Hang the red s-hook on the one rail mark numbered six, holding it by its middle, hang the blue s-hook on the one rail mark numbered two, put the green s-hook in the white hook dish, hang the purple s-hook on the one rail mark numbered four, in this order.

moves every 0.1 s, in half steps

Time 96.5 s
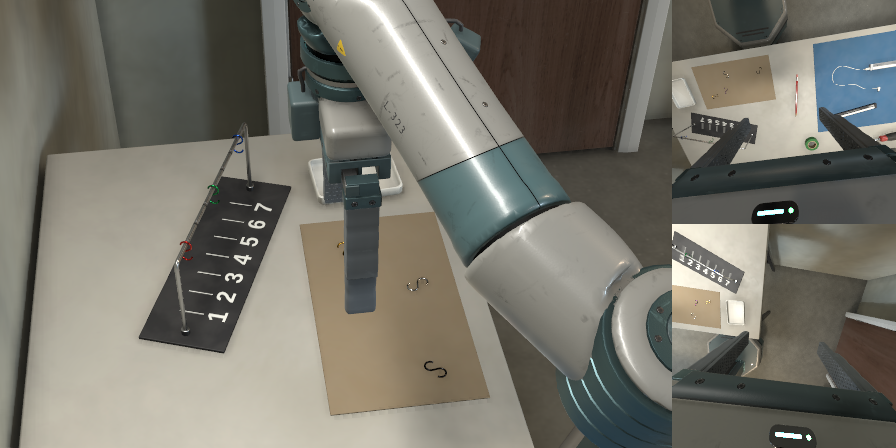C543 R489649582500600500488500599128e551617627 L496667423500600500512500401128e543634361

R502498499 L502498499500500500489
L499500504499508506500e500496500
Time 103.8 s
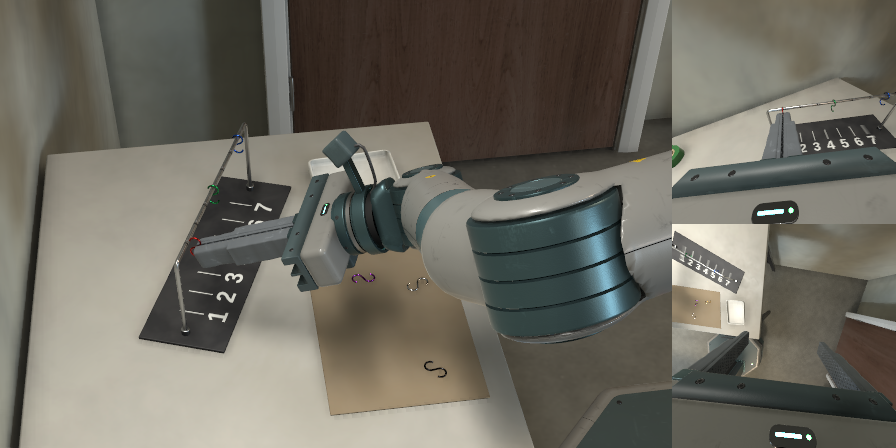C543 R489648582500600500488500599128e551617627 L457709467411541521523500597001e531633384

L541494528
L549494563
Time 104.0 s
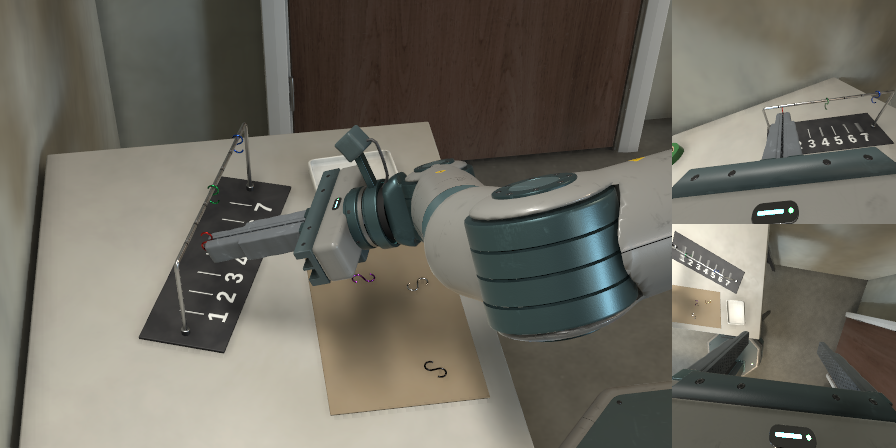C543 R489648582500600500488500599128e551617627 L460708470411541521523500597001e530633385

L551496592e475512582
L547496616
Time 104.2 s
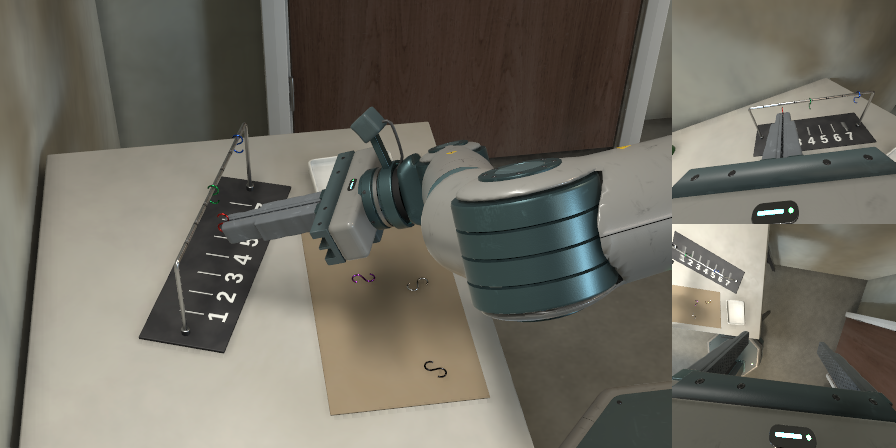C543 R489648582500600500488500599128e551617627 L463708476411541521524500597001e529634390

L541498624
L533498625
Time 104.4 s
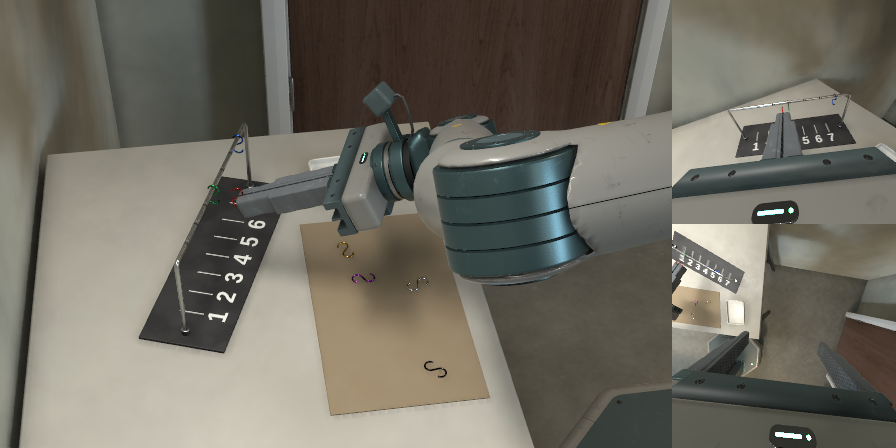C543 R489649582500600500488500599128e551617627 L467708486411541521523500597001e526635400

L525500615
L514502590
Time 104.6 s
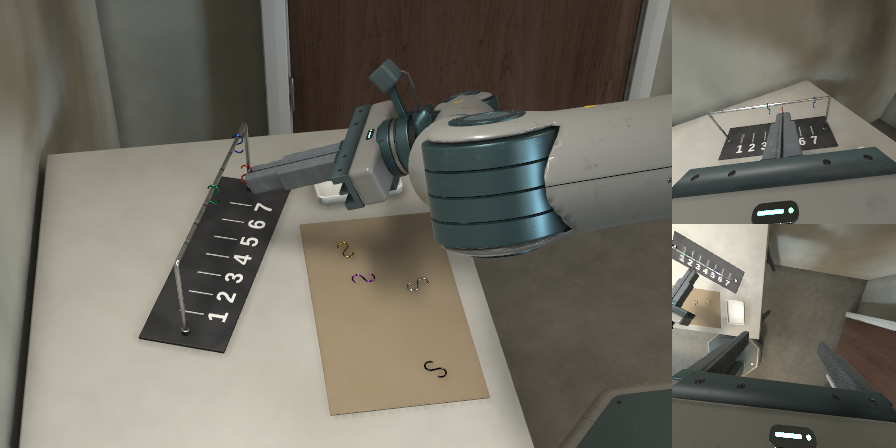C543 R489649582500600500488500599128e551617627 L469708499411541521523500597001e524637409

L504500563
hold
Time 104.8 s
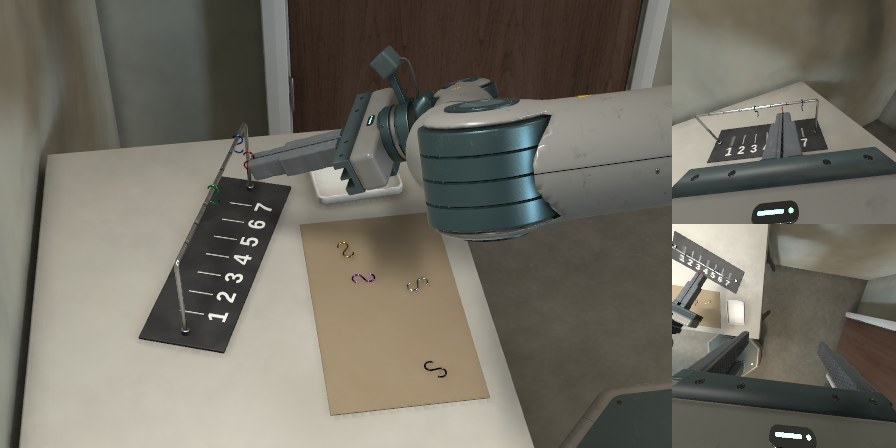C543 R489649582500600500488500599128e551617627 L469709504411541521523500597001e524639415

L499498512
hold
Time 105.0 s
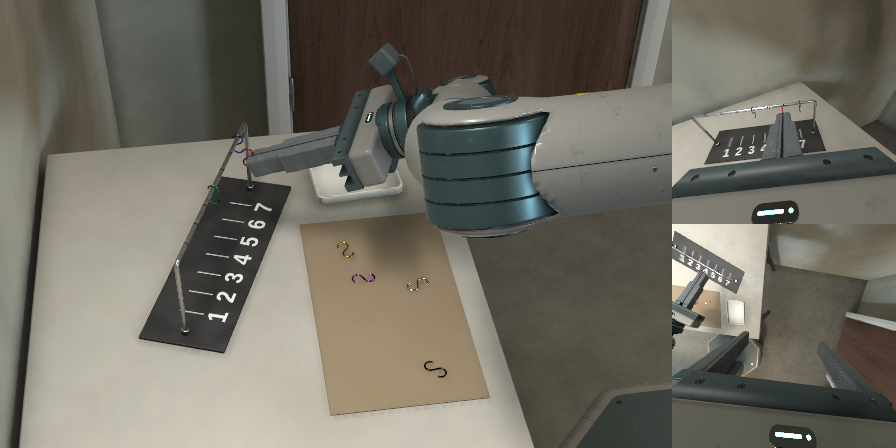C543 R489648582500600500488500599128e551617627 L469709505411541521523500597001e524639417

hold
hold
L493500503
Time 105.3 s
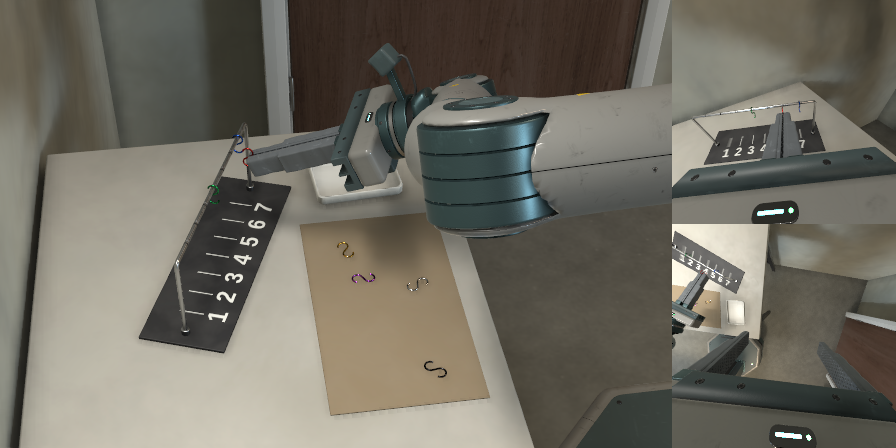C543 R489648582500600500488500599128e551617627 L469709505411541521523500597001e524639417

L485502505500502502500
L480502506
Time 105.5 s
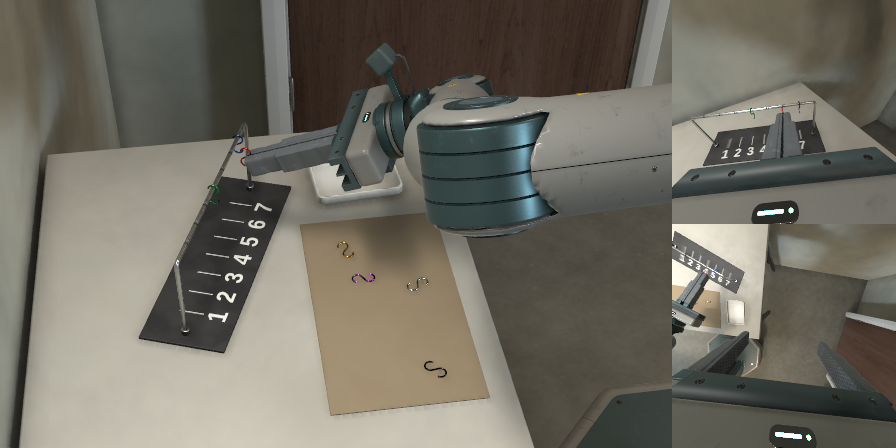C543 R489648582500600500488500599128e551617627 L468709506411541521523500597001e524639417

L485502505
L487500503
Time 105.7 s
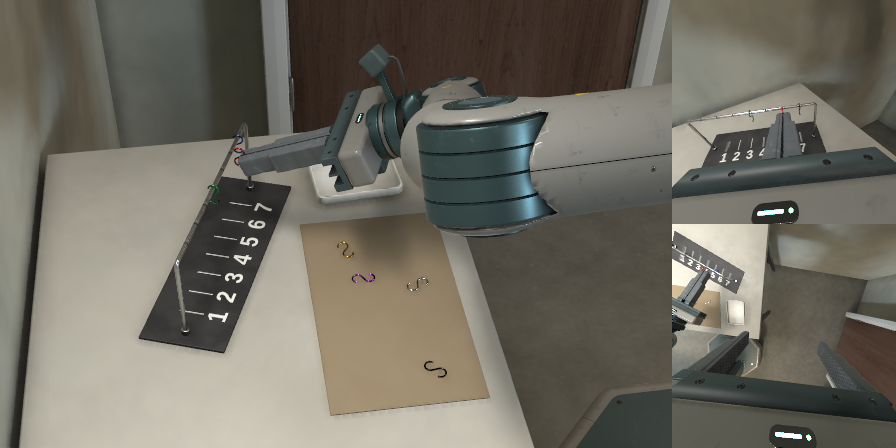C543 R489648582500600500488500599128e551617627 L466709506411540522524500597001e524640417

L491500502
L493502503
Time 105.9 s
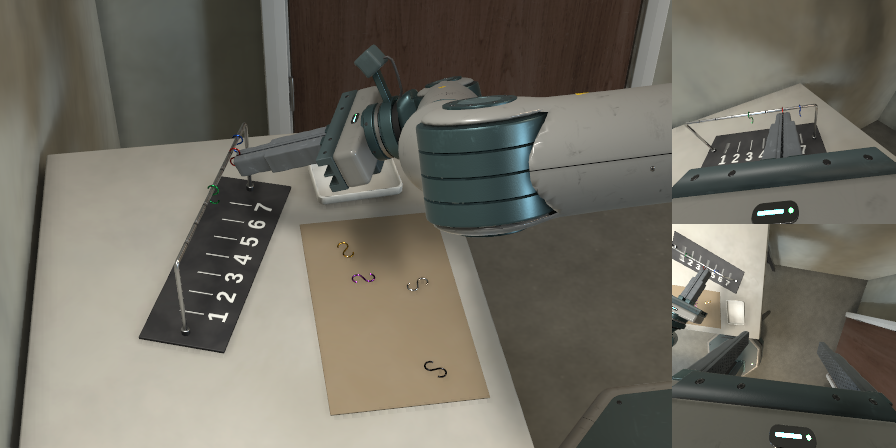C543 R489648582500600500488500599128e551617627 L465709506411540522524501597001e524640418

L496502501
L496502499
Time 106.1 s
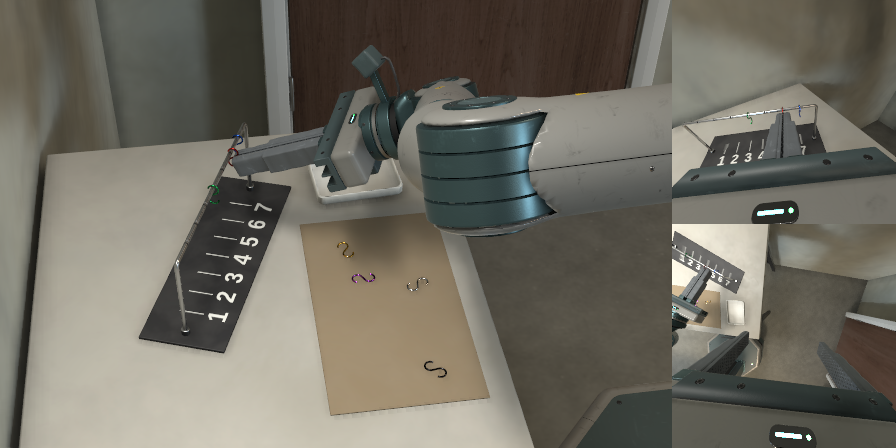C543 R489648582500600500488500599128e551617627 L464710507411540522524500597001e524640418

L496502499
hold
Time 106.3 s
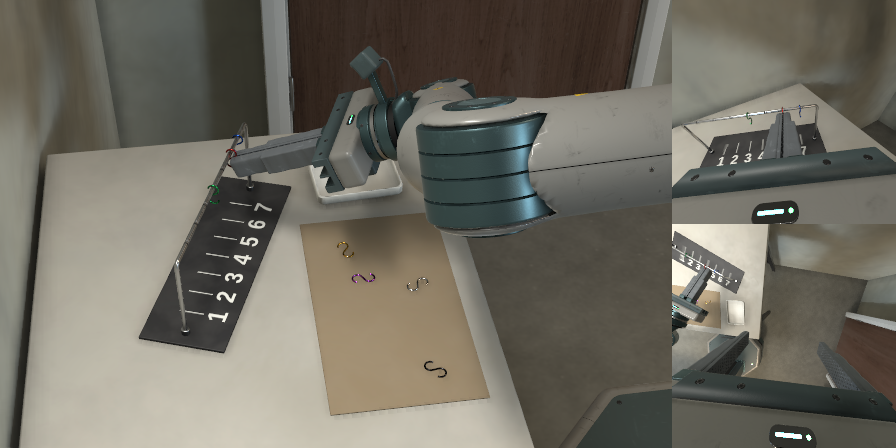C543 R489648582500600500488500599128e551617627 L464710507411540522524500597001e524640418

L500502498
hold
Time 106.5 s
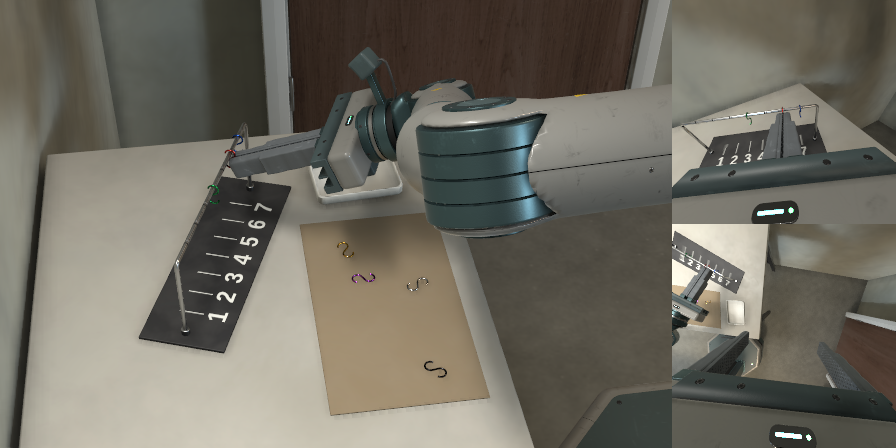C543 R489648582500600500488500599128e551617627 L463711507411540522524500597001e524641418

L502500499500500500514
hold
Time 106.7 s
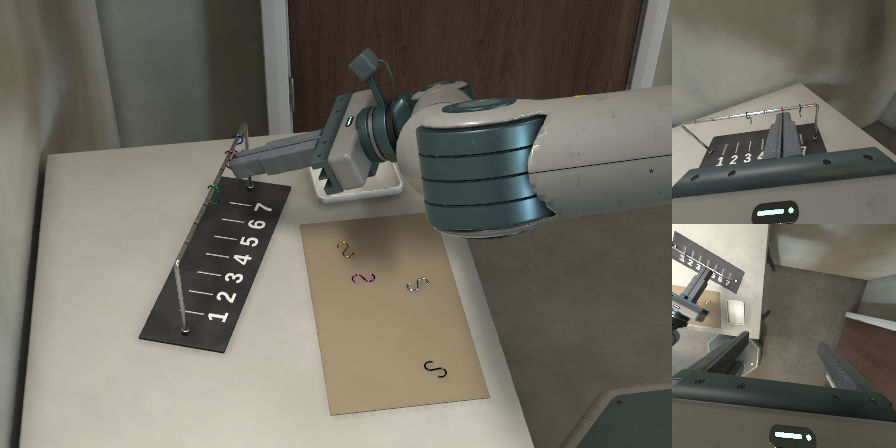C543 R489648582500600500488500599128e551617627 L463711507411540522524500597010e524641418

hold
hold
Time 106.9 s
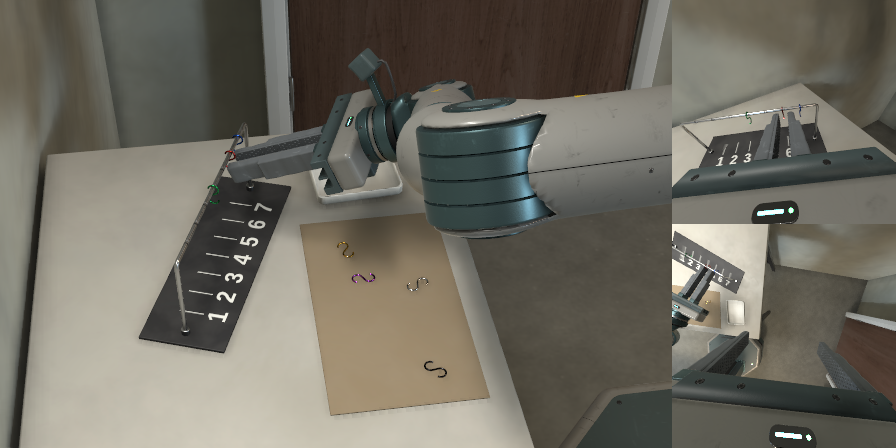C543 R489648582500600500488500599128e551617627 L463711507411540522524501597015e524641418

hold
hold
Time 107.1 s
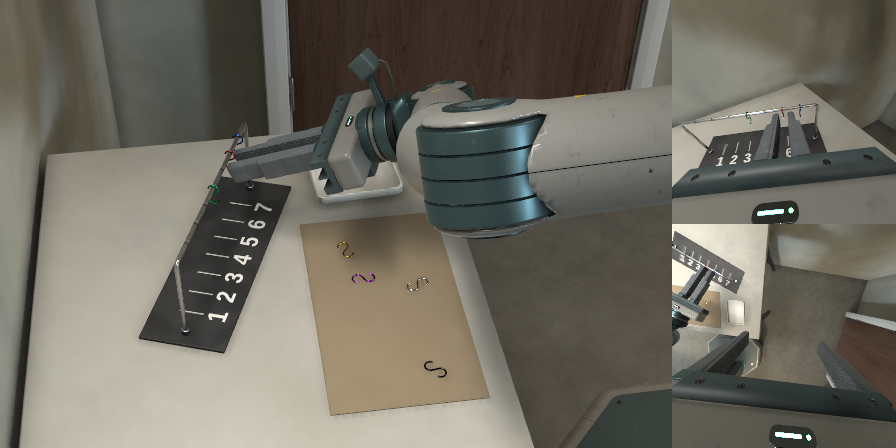C543 R489648582500600500488500599128e551617627 L463711507411541522524501597015e524641418

hold
hold
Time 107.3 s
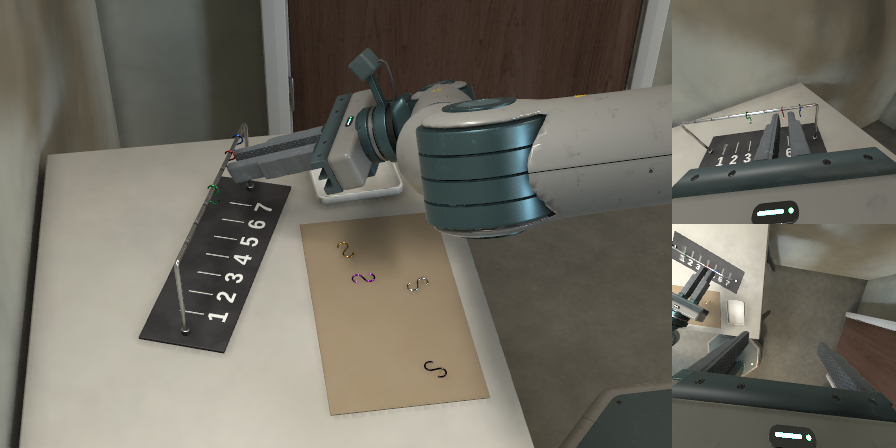C543 R489648582500600500488500599128e551617627 L463711507411541522524501597015e524641418

L507496497
L512494494e500496502
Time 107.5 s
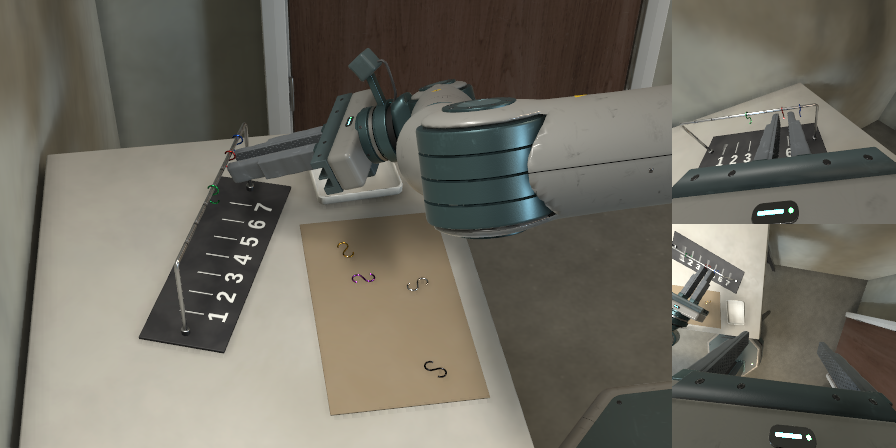C543 R489648582500600500488500599128e551617627 L464711507411541522524501597015e524641418

L520492492e499490496
L526490494
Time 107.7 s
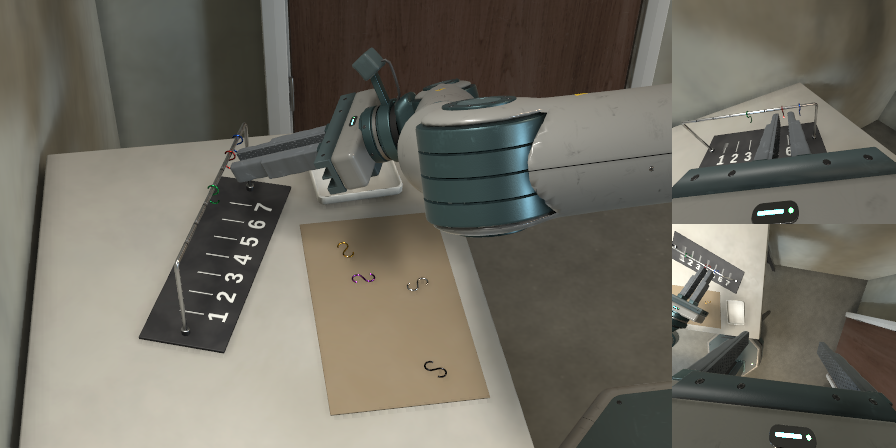C543 R489648582500600500488500599128e551617627 L465710506411540522524500597015e524640418

L537488507
L544488523
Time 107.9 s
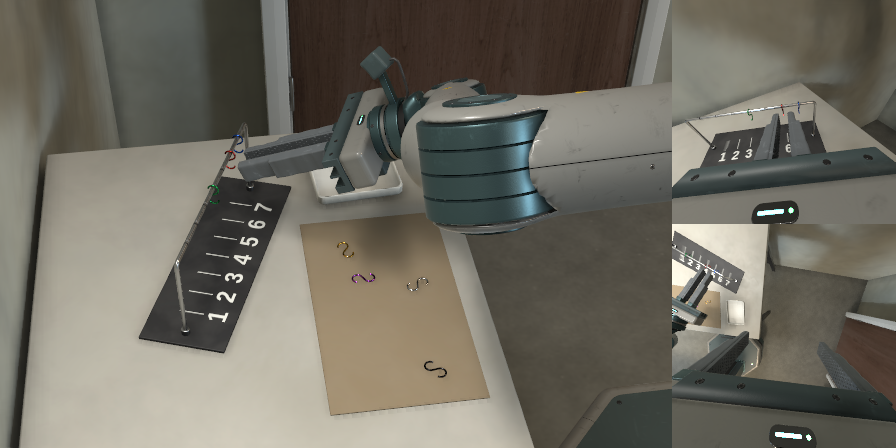C543 R489648582500600500488500599128e551617627 L467710506411541522524500597015e524639418

L535490535
L520496537
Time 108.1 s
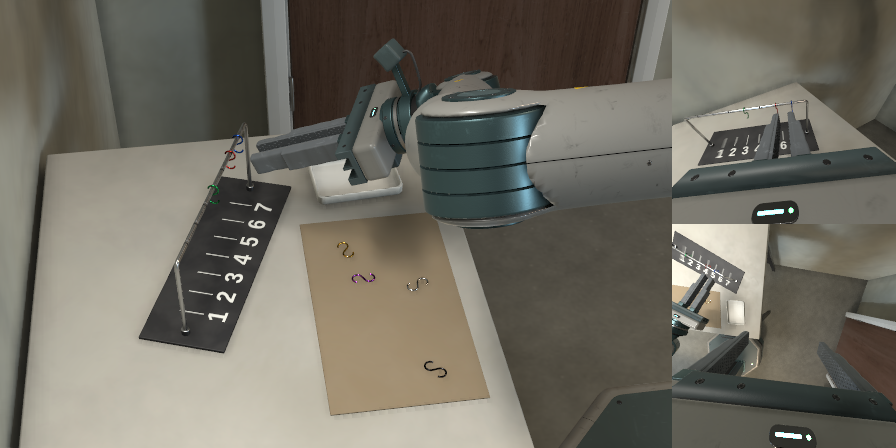C543 R489648582500600500488500599128e551617627 L470709509411540522524500597015e524640421

L506498526
L501498513
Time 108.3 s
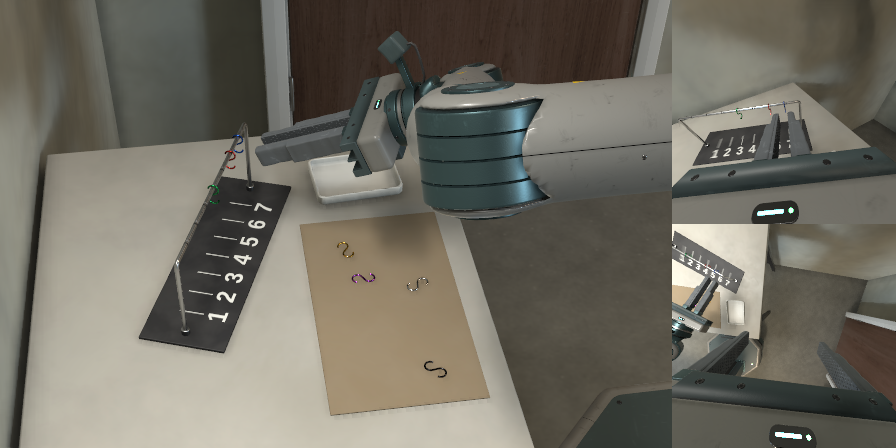C543 R489648582500600500488500599128e551617627 L471709512411541522524501597015e524640424

hold
L502496500502500500500
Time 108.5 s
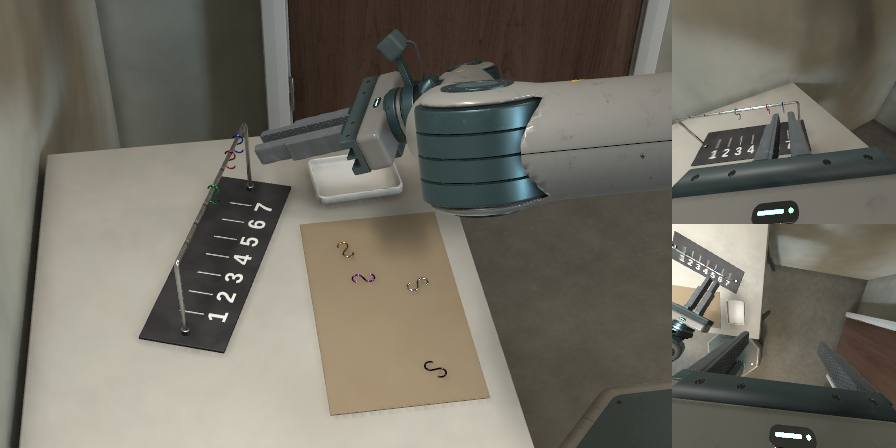C543 R489649582500600500488500599128e551617627 L471709513411541522524501597015e524640424

hold
L502498499
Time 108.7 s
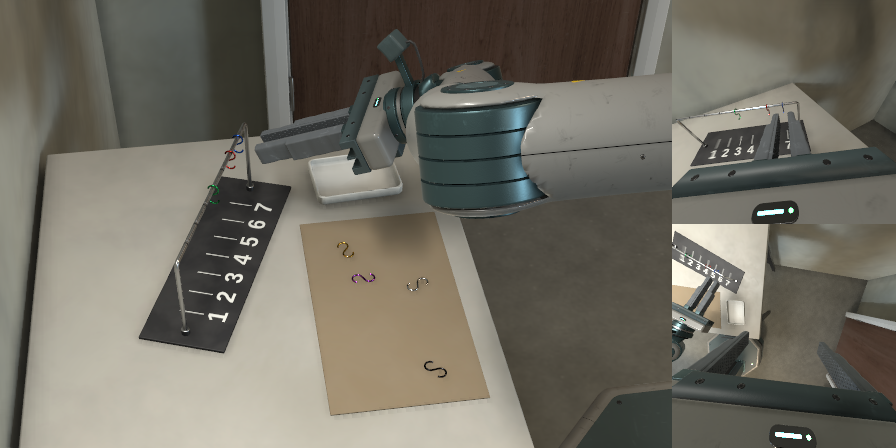C543 R489648582500600500488500599128e551617627 L471709513411540522524500597015e524641424

hold
L498500500
L489504502
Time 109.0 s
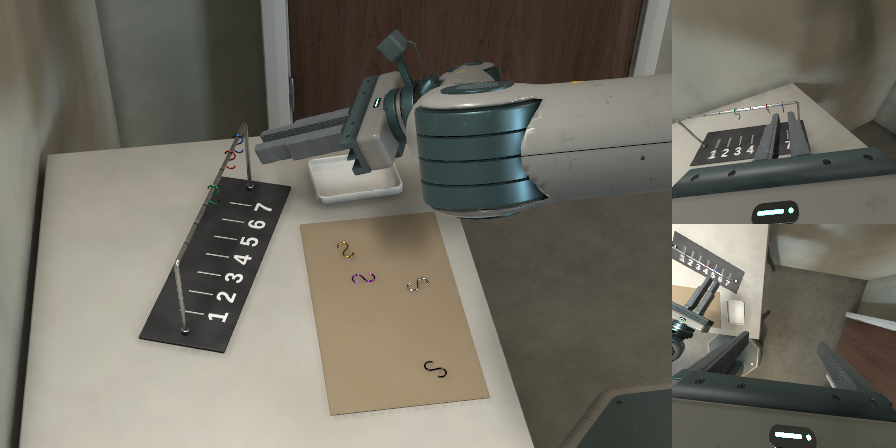C543 R489648582500600500488500599128e551617627 L471709513411540522524500597015e524641424

L481508504
L476508505
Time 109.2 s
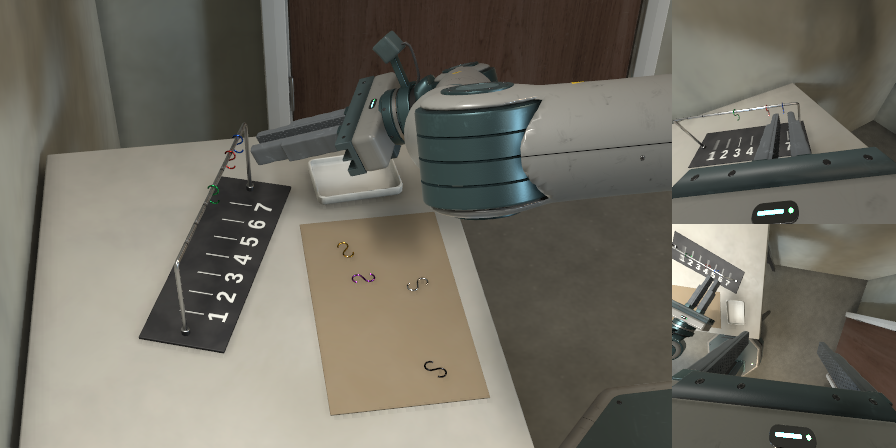C543 R489648582500600500488500599128e551617627 L469710513411540522524500597015e524641424

L479506503
L483504502
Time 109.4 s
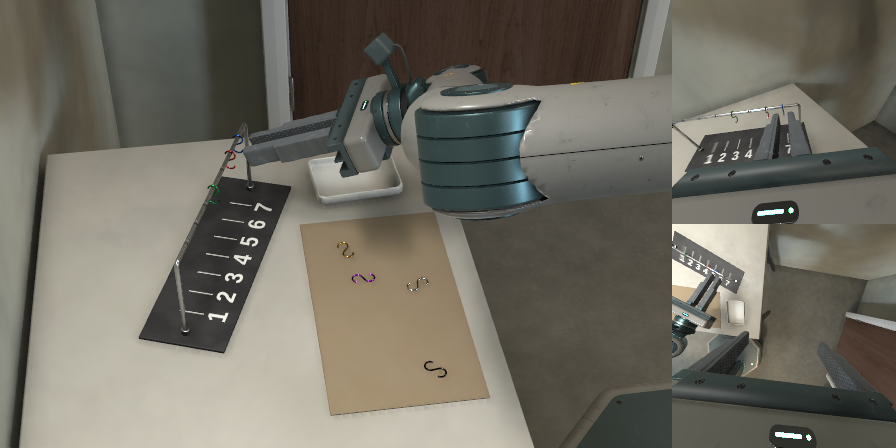C543 R489648582500600500488500599128e551617627 L468710514411540522524500597015e524642425

L489502502
L494500501
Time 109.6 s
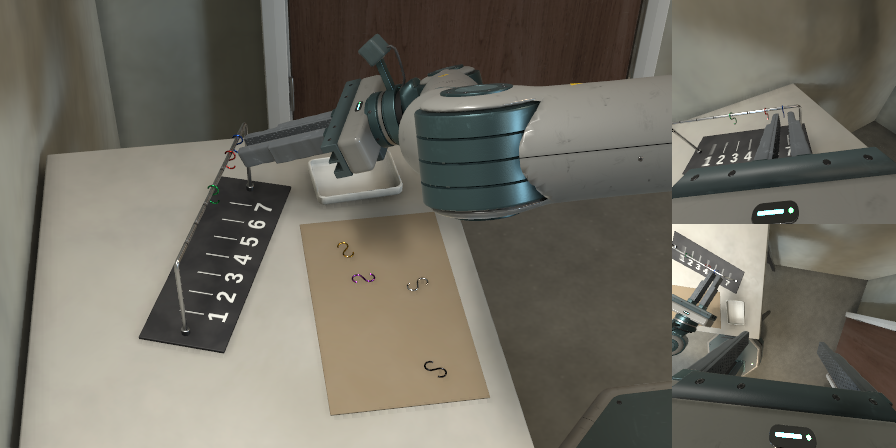C543 R489648582500600500488500599128e551617627 L466711514411540522524500597015e524642425

hold
hold
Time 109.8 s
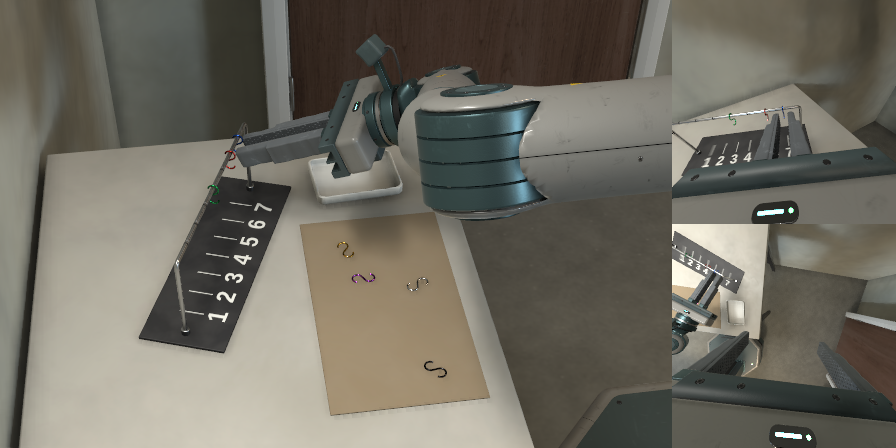C543 R489648582500600500488500599128e551617627 L465711514411540522524500597015e524642425

L500498498
L500498498500500500485
hold
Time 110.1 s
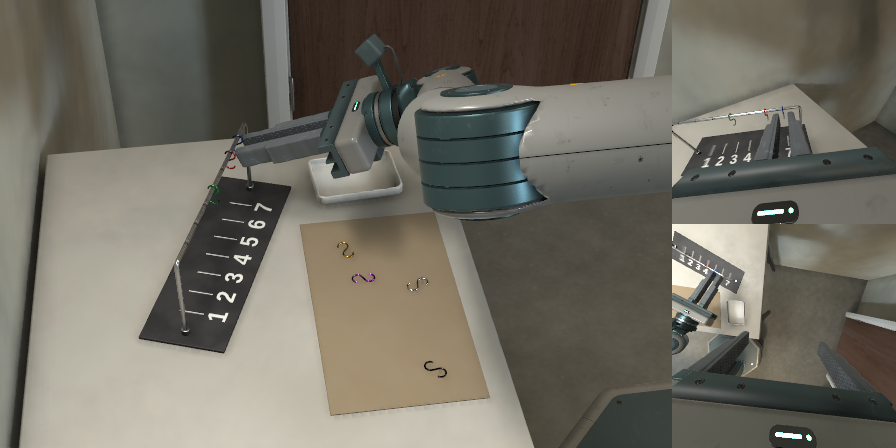C543 R489648582500600500488500599128e551617627 L465711514411540522524500597009e524642425

L502498499
hold
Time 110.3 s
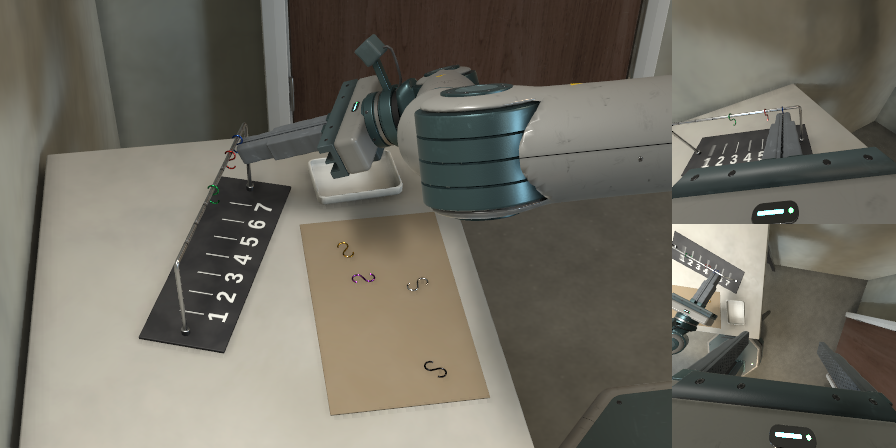C543 R489648582500600500488500599128e551617627 L465711514411540522524500597001e524642425

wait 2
L502496499
L502494499
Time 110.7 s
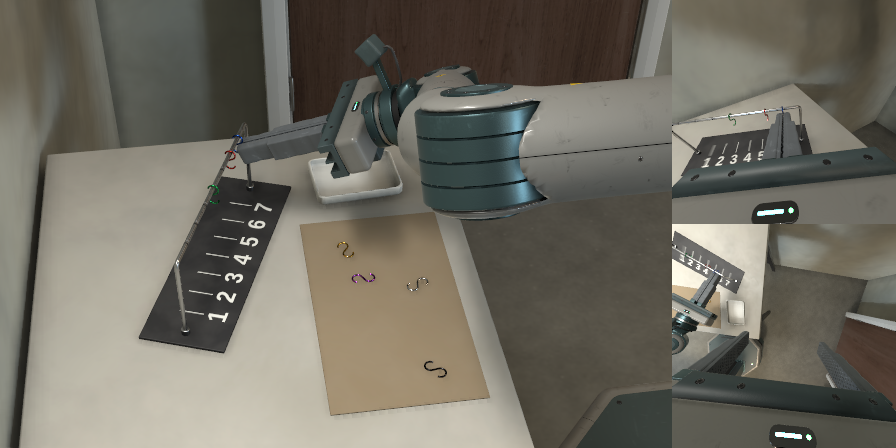C543 R489648582500600500488500599128e551617627 L465711514411540522524500597001e524642425

L504492499
L505492497
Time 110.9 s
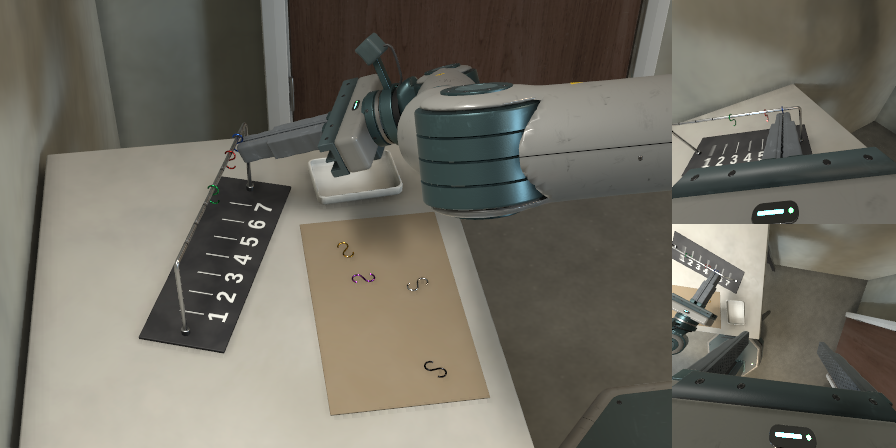C543 R489648582500600500488500599128e551617627 L465711514411540522524500597001e524642425

L507492497
L507492496
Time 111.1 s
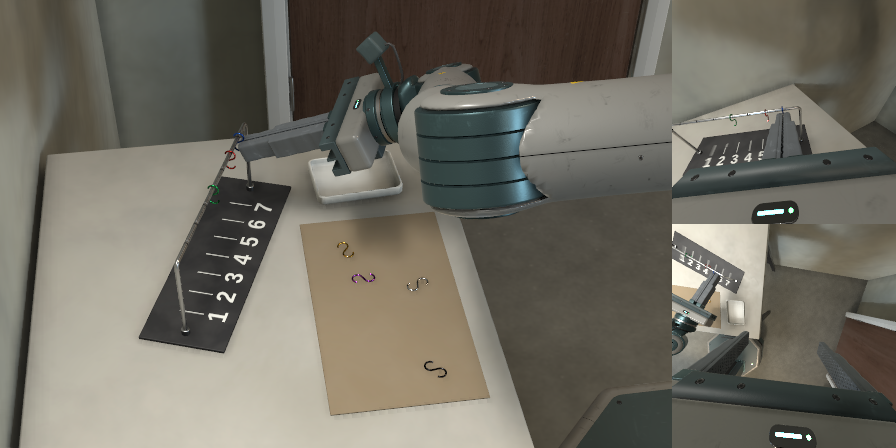C543 R489648582500600500488500599128e551617627 L466710514411540522524500597001e524642425

L509492496
L511492496
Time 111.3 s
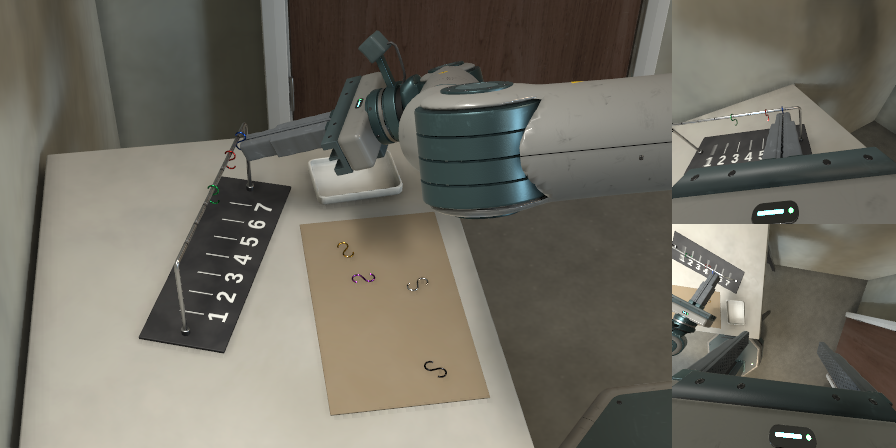C543 R489648582500600500488500599128e551617627 L466710514411540522524500597001e524641425

L513494495
L516494491
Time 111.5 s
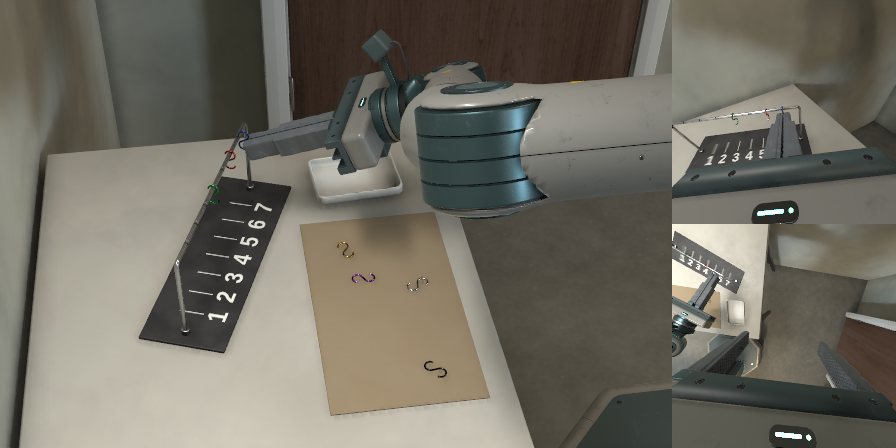C543 R489648582500600500488500599128e551617627 L467709514411540522524500597001e524641425

L520494476
L523492454e498486463
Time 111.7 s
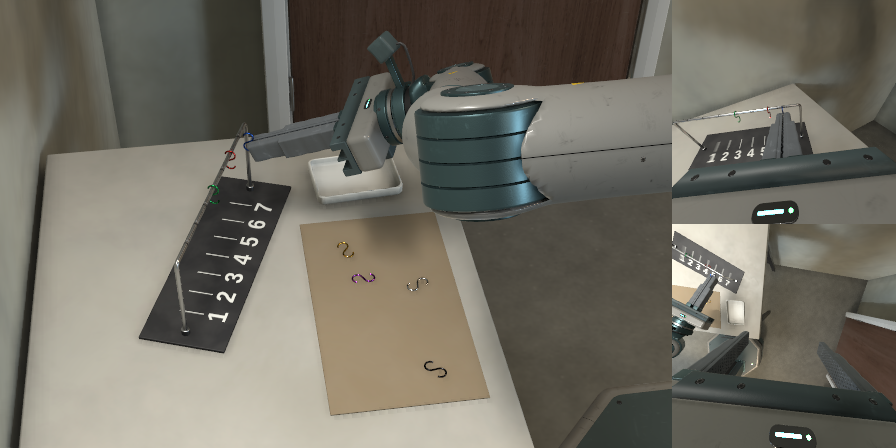C543 R489649582500600500488500599128e551617627 L469709512411540522524500597001e524641423

L512492421
L500492393
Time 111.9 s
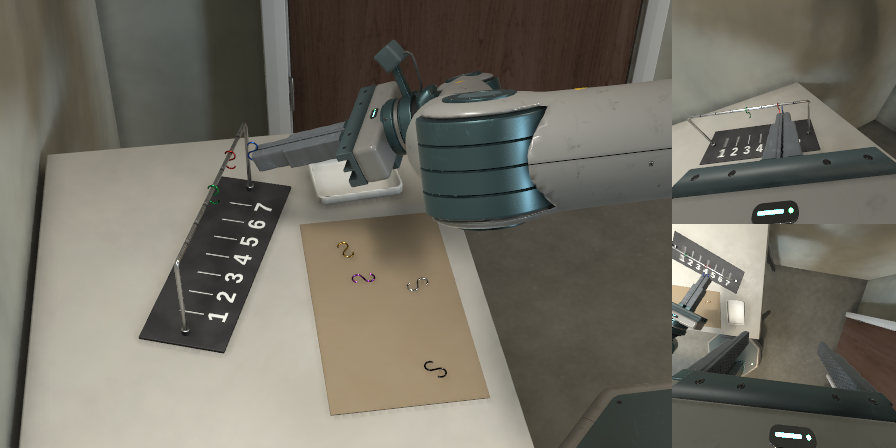C543 R489649582500600500488500599128e551617627 L470708505411540522524500597001e524639419

L486496376
L475496369
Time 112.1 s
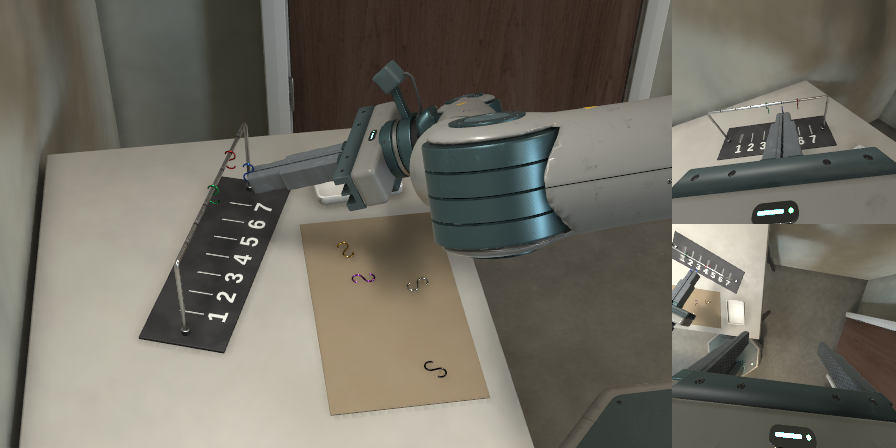C543 R489648582500600500488500599128e551617627 L469708494411540522524500597001e524638409

L468496373e519478393
L465498387
